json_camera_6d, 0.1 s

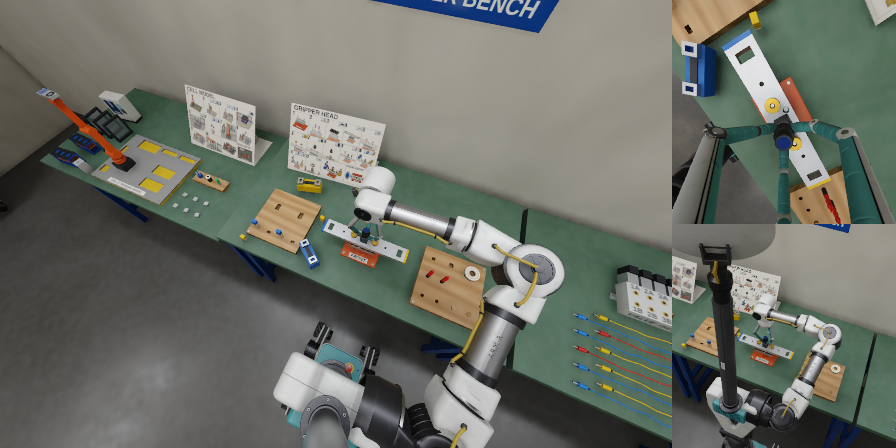R 109 35 909, 0 47 88, 99 -11 6, 25, tips 0 -19 198, 17 9 199, -16 9 199. Base. Camera 972, 0 -47 -88
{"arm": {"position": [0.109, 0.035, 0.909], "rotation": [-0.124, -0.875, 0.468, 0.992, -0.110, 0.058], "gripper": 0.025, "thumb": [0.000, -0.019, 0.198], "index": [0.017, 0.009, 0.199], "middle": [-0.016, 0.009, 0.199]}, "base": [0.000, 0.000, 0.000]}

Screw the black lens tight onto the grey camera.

{"arm": {"position": [0.110, 0.035, 0.909], "rotation": [-0.091, -0.878, 0.470, 0.996, -0.080, 0.043], "gripper": 0.010, "thumb": [0.000, 0.000, 0.192], "index": [-0.011, -0.001, 0.188], "middle": [0.007, -0.007, 0.189]}, "base": [0.000, 0.000, 0.000]}
